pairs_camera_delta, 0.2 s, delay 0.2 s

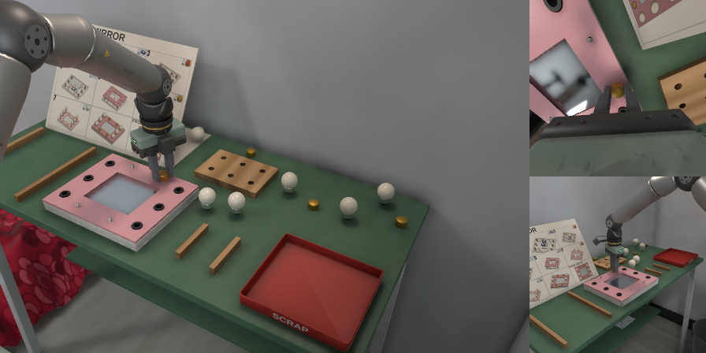R -234 -7 1123, -3 81 58, 78 -35 53, 24. Base. Camera 702, 3 -81 -58

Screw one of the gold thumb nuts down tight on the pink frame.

position x=-1 y=+0 z=+0 rotation rx=-0.3 ry=+8.8 rz=+6.3 grip=+11
